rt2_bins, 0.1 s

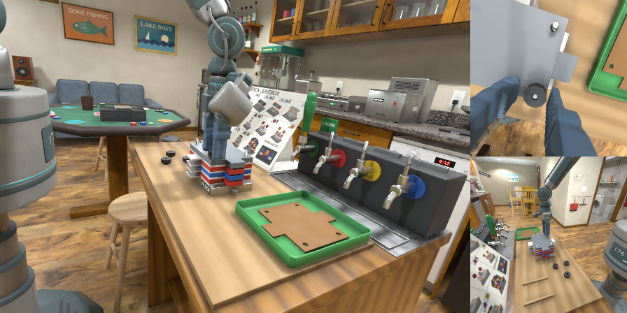R 508 -342 119, 0 0 -100, -6 -100 0, 41. Camera 228 -828 295, 53 79 -30, 84 -53 10

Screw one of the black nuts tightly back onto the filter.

0 131 129 128 128 128 173 138
